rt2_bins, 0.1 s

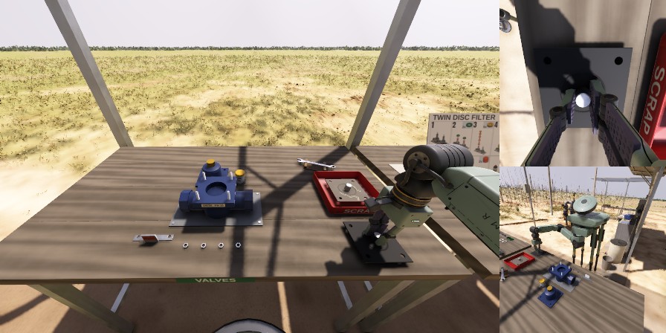R 508 -362 41, 0 0 -100, 100 0 0, 19. Base. Camera 244 -1 465, 81 -1 -58, -1 -100 0

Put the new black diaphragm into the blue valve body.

0 128 129 134 128 128 128 255 128 128 128
